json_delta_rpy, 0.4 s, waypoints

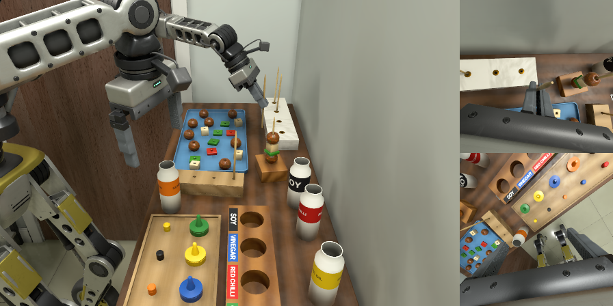R 497 -100 262, 1 9 -100, -24 -97 -9, 110. L 608 353 147, 57 -2 -82, -3 -100 0, 4. Base. Camera 743 -558 551, -21 82 -53, 97 25 0

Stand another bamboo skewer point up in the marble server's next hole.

{"right": {"position": {"x": 0.0, "y": 0.0, "z": -0.8}}, "left": {"position": {"x": 33.4, "y": 101.2, "z": -12.2}, "rotation": {"roll": 0.1, "pitch": -0.2, "yaw": 2.1}, "grip": 0.00}}
